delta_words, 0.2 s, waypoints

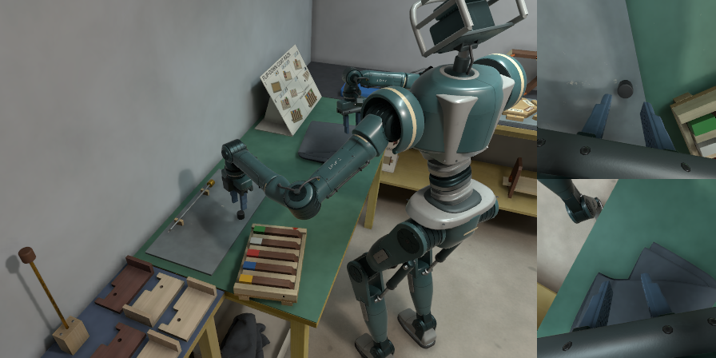R 303 848 1429, 7 98 -17, -93 0 -37, 40. L -130 910 1070, 0 100 -1, 64 -1 -77, 41. Base. Camera 989, -2 60 80, 100 3 0

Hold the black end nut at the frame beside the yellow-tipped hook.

R right 0 L down 1 tipaway 0 B500500500
